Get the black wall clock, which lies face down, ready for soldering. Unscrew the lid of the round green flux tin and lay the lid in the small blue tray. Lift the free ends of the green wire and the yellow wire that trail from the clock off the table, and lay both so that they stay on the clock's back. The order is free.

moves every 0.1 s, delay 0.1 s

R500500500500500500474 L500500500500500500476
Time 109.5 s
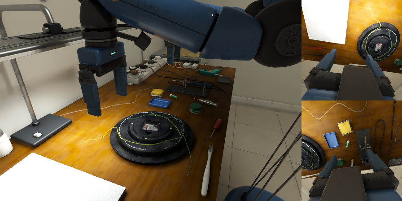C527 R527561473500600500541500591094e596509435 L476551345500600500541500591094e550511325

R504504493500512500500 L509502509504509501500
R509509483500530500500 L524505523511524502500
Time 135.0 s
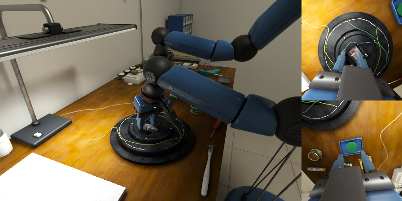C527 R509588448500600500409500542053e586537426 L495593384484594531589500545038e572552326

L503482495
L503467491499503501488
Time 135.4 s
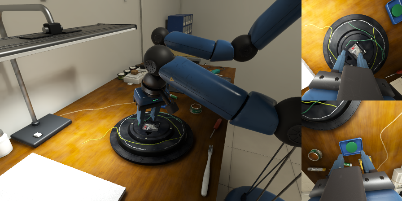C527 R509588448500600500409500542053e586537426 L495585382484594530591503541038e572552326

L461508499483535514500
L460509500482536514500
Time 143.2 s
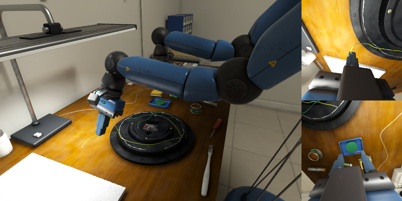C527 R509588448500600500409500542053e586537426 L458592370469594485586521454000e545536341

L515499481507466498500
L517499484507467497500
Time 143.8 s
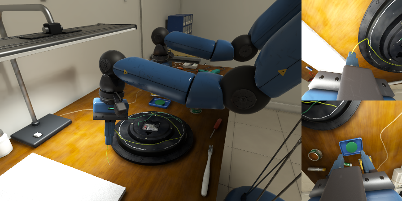C527 R509588448500600500409500542053e586537426 L468592360488598483594516529000e547539336

L518499495504467495500
L518499497502467496500
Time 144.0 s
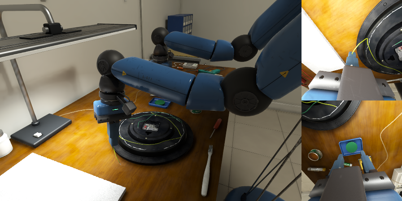C527 R509588448500600500409500542053e586537426 L472592358496599485585511552000e547539335

L519499499501467496500
L519499502500466496500
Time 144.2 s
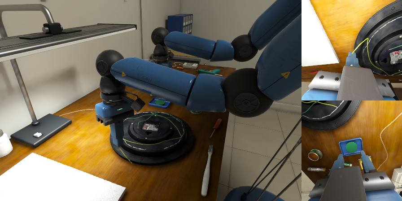C527 R509588448500600500409500542053e586537426 L476592358503599486569508572000e547539334

L517499504499466498500
L517499507498466501500
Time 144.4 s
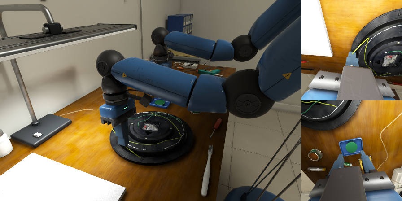C527 R509588448500600500409500542053e586537426 L480591358509599487548507587000e548540334

L517499509498465503500
L515500511498465504500
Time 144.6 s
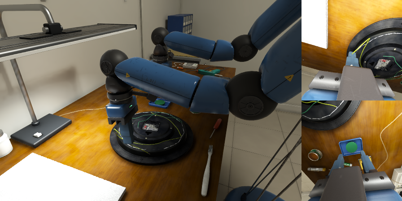C527 R509588448500600500409500542053e586537426 L484591360510599488524509597000e549541334

L513500513498465504500
L511500516497465504500
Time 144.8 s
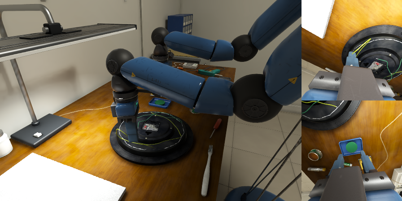C527 R509588448500600500409500542053e586537426 L487591362510599489497511599000e552542334

L509500517497464504500
L507499518496464503500
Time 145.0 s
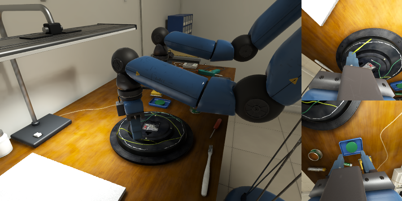C527 R509588448500600500409500542053e586537426 L489591366510599490470513595000e553543334

L505500519496465502500
L504500520496465502500
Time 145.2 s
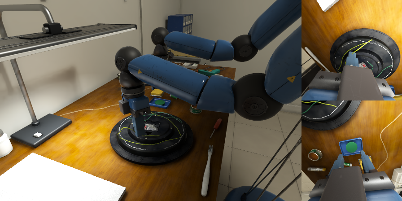C527 R509588448500600500409500542053e586537426 L491591370510599489446515583000e554543336

L505501519495465501500
L507502517495465500500
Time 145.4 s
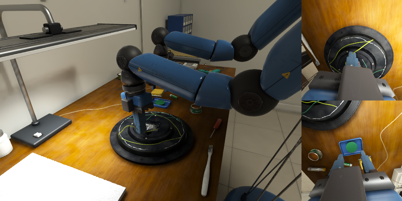C527 R509588448500600500409500542053e586537426 L492592374512599489426516565000e553541338

L510503514495465500500
L511502512495465500500
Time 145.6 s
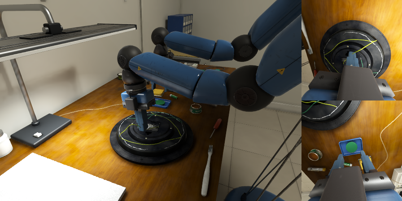C527 R509588448500600500409500542053e586537426 L494592378515598488411519542000e552540341

L512501511496466499500
L516501512497474499500
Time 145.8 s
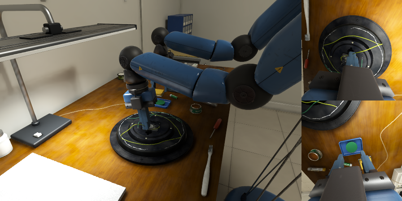C527 R509588448500600500409500542053e586537426 L496593380518598489403520517000e552539342

L517501511497483499538
L508499501499495500500
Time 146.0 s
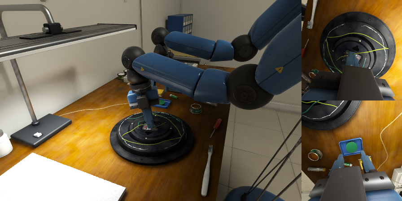C527 R509588448500600500409500542053e586537426 L500593383521597490402521499000e553540342

L497497490501503501500
L495497490
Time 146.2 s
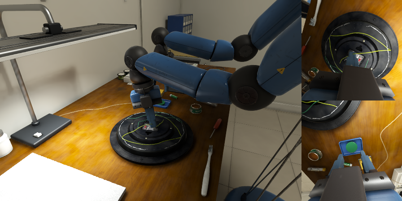C527 R509588448500600500409500542053e586537426 L501593382520597490402520498000e554540342

L498499495500502500500
L500500499500501500500
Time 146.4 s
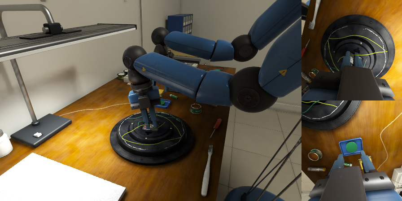C527 R509588448500600500409500542053e586537426 L500592380520598490402520499021e554541341

hold
hold
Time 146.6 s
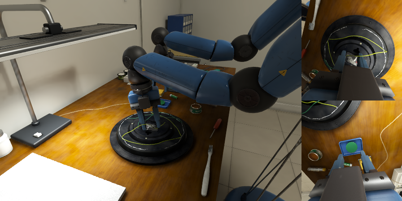C527 R509588448500600500409500542053e586537426 L500592380520598490402520500038e554541341

hold
hold
L497491502503500505500
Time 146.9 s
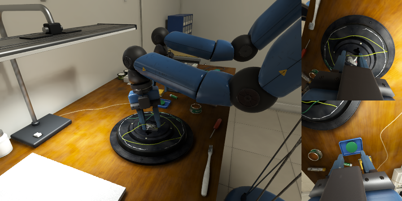C527 R509588448500600500409500542053e586537426 L500592380520598490402520500038e554541341

L494481504507500510500
L494477504508500512500
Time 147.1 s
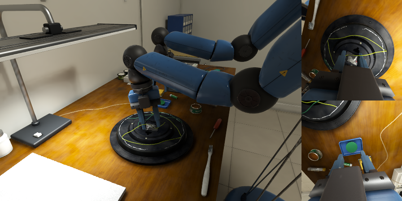C527 R509588448500600500409500542053e586537426 L499591381517598492401517500038e555542340

L495477502508499512500
L500476499509499513500
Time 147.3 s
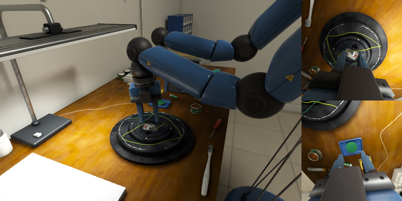C527 R509588448500600500409500542053e586537426 L498586382508600499400508501038e558544338

L506473495510499515500
L510471493510499516500
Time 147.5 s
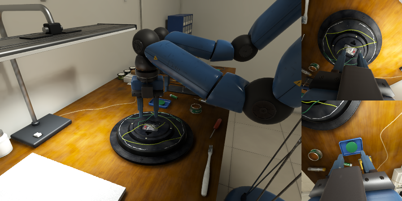C527 R509588448500600500409500542053e586537426 L497580382498600506400498501038e561546336

L511473493510500515500
L507483496506500509500
